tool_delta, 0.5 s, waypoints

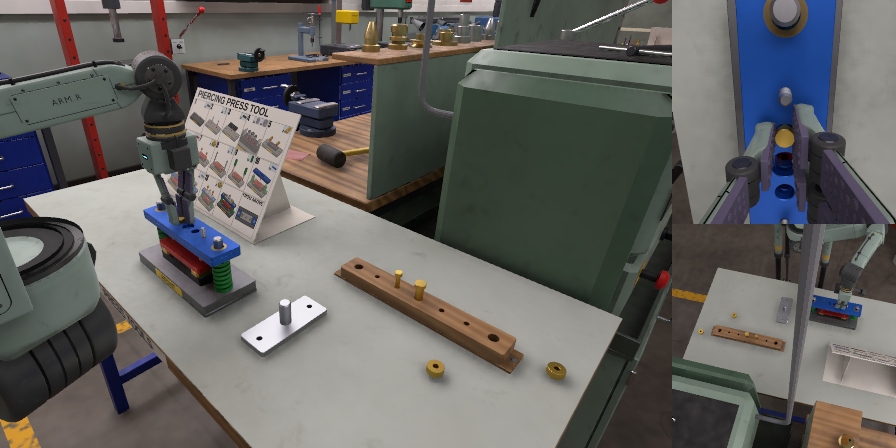R -284 356 698, -1 100 0, 69 0 72, 11. Base. Camera 485, 1 47 88, 100 -2 0

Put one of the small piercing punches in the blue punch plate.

R500500501500500500510
